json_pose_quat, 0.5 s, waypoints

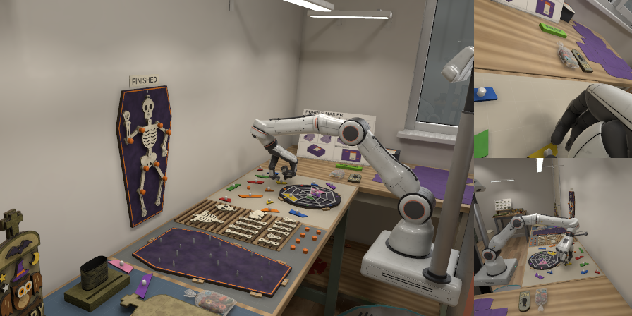R 670 -98 16, 0 0 -100, -61 -79 0, 7, tips 24 46 154, 25 87 157, 9 62 105, -14 57 94, -30 55 85. Base. Camera -127 1537 641, 52 -81 -28, -83 -56 5
{"arm": {"position": [0.670, -0.098, 0.016], "rotation": [0.001, 0.946, -0.325, 0.001], "gripper": 0.007, "thumb": [0.024, 0.046, 0.154], "index": [0.025, 0.087, 0.157], "middle": [0.009, 0.062, 0.105], "ring": [-0.014, 0.057, 0.094], "little": [-0.030, 0.055, 0.085]}, "base": [0.000, 0.000, 0.000]}

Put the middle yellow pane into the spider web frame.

{"arm": {"position": [0.673, -0.099, 0.004], "rotation": [0.000, 0.945, -0.328, 0.002], "gripper": 0.001, "thumb": [0.024, 0.050, 0.154], "index": [0.025, 0.083, 0.156], "middle": [0.009, 0.061, 0.105], "ring": [-0.014, 0.057, 0.093], "little": [-0.029, 0.056, 0.083]}}
